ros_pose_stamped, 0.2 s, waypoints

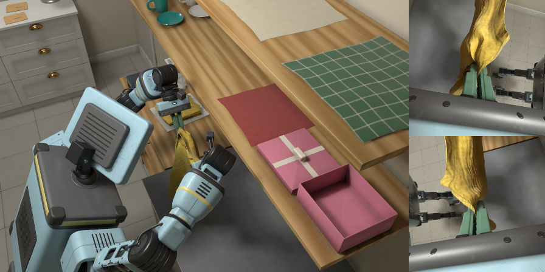R 486 -176 454, 0 57 -82, 100 -1 0, 3. L 486 24 454, -1 -58 -82, -100 2 0, 4. Base. Camera 157 -948 1449, 28 65 -71, 91 -42 -2
right_pose: {position: {x: 0.4864, y: -0.1759, z: 0.4540}, orientation: {x: -0.678, y: -0.671, z: -0.213, w: 0.212}}
right_gripper: {position: 0.0026}
left_pose: {position: {x: 0.4855, y: 0.0237, z: 0.4540}, orientation: {x: 0.666, y: -0.682, z: 0.213, w: 0.216}}
left_gripper: {position: 0.0040}
base: {forward: 0.0000, left: 0.0000, turn_left: 0.000}

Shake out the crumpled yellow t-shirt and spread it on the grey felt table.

right_pose: {position: {x: 0.4863, y: -0.1758, z: 0.4542}, orientation: {x: -0.678, y: -0.671, z: -0.213, w: 0.212}}
right_gripper: {position: 0.0005}
left_pose: {position: {x: 0.4859, y: 0.0294, z: 0.4540}, orientation: {x: 0.665, y: -0.682, z: 0.213, w: 0.216}}
left_gripper: {position: 0.0005}
